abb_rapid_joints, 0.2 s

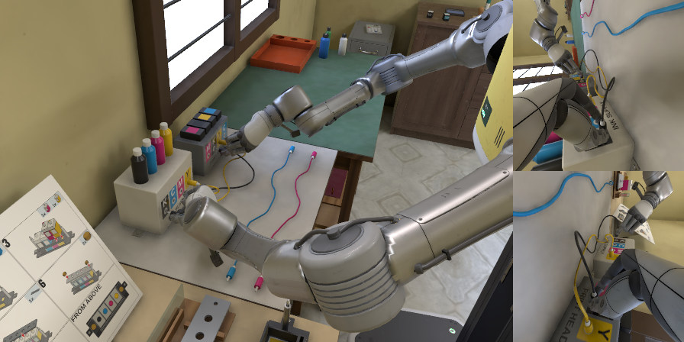R joints 30 47 -53 101 15 -24 -26, 709 -190 60, 81 -10 -57, 12 99 0, 1, tips 16 38 135, 17 63 136, 7 48 68, -11 47 60. L joints 60 48 -91 85 29 8 -24, 746 100 60, 78 -25 -57, 30 95 0, 3, tips 16 -35 134, 18 -60 135, 7 -49 68, -11 -46 60. Torso joints 754. Base. Camera 451 813 727, 14 -80 -58, -98 -20 4
T_ROB_R: MoveAbsJ [29.7,47.4,-53.4,101.3,15.4,-23.8,-25.7], vmax, fine, tool0;
T_ROB_R: g_MoveTo 1.4;
T_ROB_R: Set_thumb [16.4,37.9,134.5];
T_ROB_R: Set_index [17.1,62.7,135.7];
T_ROB_R: Set_middle [7.4,48.4,67.6];
T_ROB_R: Set_ring [-10.8,46.9,60.1];
T_ROB_L: MoveAbsJ [60.2,48.1,-91.5,85.1,28.8,7.6,-23.8], vmax, fine, tool0;
T_ROB_L: g_MoveTo 3.5;
T_ROB_L: Set_thumb [15.9,-34.7,134.2];
T_ROB_L: Set_index [18.4,-59.8,134.8];
T_ROB_L: Set_middle [7.2,-49.0,67.5];
T_ROB_L: Set_ring [-10.7,-46.2,60.2];
Set_torso [753.9];
Set_base [0.0,0.0,0.0];

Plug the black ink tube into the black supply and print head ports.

T_ROB_R: g_MoveTo 0.0;
T_ROB_R: Set_thumb [17.5,50.4,130.5];
T_ROB_R: Set_index [19.1,50.1,131.4];
T_ROB_R: Set_ring [-10.8,47.0,60.2];
T_ROB_L: MoveAbsJ [60.0,48.0,-91.2,85.2,28.7,7.4,-23.9], vmax, fine, tool0;
T_ROB_L: g_MoveTo 0.0;
T_ROB_L: Set_thumb [12.0,-48.7,130.0];
T_ROB_L: Set_index [19.6,-49.7,130.9];
T_ROB_L: Set_middle [7.1,-48.7,68.1];
T_ROB_L: Set_ring [-10.6,-45.8,60.3];
Set_base [0.1,0.0,0.0];
